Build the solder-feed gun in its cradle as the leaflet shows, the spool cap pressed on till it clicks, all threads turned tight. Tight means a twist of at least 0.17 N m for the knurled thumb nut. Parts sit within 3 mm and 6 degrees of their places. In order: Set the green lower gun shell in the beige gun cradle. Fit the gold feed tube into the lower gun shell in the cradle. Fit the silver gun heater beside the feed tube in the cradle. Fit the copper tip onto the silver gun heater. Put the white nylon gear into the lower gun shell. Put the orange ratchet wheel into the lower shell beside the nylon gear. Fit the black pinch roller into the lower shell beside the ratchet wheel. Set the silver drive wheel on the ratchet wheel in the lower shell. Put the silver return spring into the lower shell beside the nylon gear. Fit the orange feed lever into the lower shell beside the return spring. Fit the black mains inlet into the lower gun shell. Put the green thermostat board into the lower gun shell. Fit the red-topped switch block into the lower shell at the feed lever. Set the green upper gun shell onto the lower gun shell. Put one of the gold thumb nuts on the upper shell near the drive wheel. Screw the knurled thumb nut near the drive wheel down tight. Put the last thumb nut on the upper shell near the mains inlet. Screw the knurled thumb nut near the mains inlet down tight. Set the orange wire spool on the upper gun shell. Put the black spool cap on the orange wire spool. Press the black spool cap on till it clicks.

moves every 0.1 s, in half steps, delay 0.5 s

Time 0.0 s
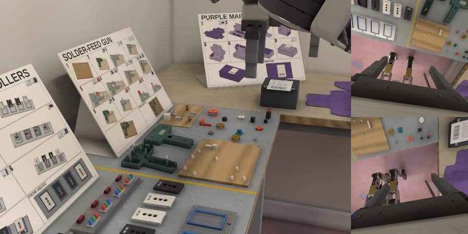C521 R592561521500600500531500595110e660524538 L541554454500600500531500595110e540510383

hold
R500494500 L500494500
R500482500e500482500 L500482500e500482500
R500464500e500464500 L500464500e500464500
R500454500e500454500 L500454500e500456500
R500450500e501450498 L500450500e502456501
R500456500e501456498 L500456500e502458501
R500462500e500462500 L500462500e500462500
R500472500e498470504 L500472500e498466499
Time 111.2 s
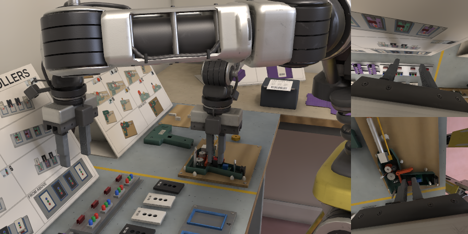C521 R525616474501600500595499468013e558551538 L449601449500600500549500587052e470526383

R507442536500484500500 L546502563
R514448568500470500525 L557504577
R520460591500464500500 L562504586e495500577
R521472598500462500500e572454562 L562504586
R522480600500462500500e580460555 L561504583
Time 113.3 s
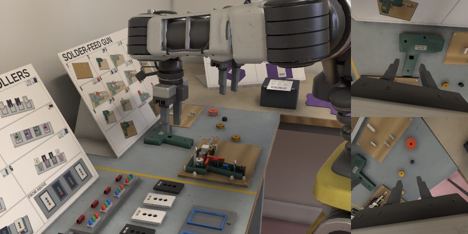C521 R542599552500600499577501564038e612531563 L499615518500600499549500587052e491540450

hold
hold
L497510501
L497520501
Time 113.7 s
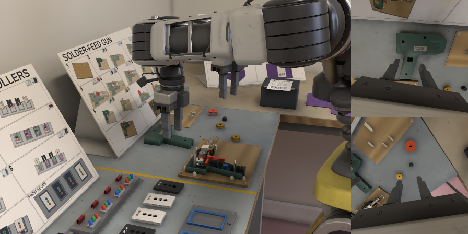C521 R542601552500600500575500566038e611531563 L499617519500600500549500587052e492540450

L499520502
L499516502
L498510499
L500504500
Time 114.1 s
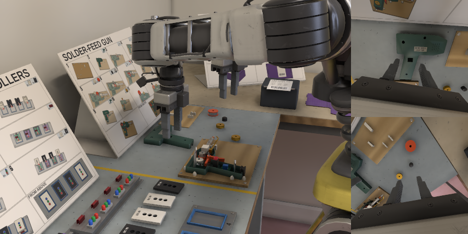C521 R542601552500600500576500566038e611531563 L499618519500600500549500587052e492541450

hold
L500500500
L500500500500500500478
hold
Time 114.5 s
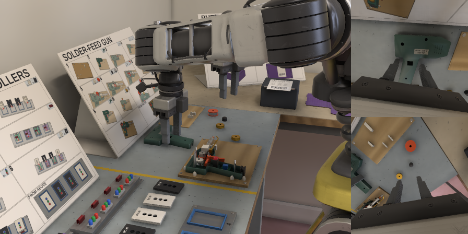C521 R542601552500600500576500566038e611531563 L499621519500600500549500587052e493543451

hold
hold
hold
hold
L500476500
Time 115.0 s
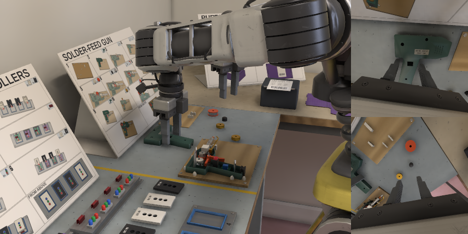C521 R542601552500600500576500566038e611531563 L499621519500600500549500587037e493543451

L503452493
L519442469
L536444442e453454458
L546454424500500500500e455456455
L550468417e459464450
L551478414500500500500e465478451
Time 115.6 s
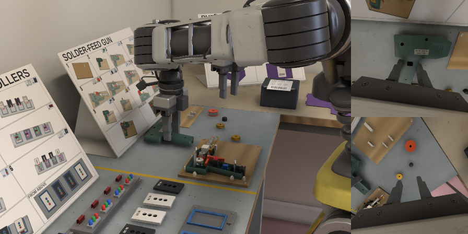C521 R542601552500600500576500566038e611531563 L499616518500600500549500587037e491540450

L554482413e475482460
L556486413
L554490413498502499500
L550498415
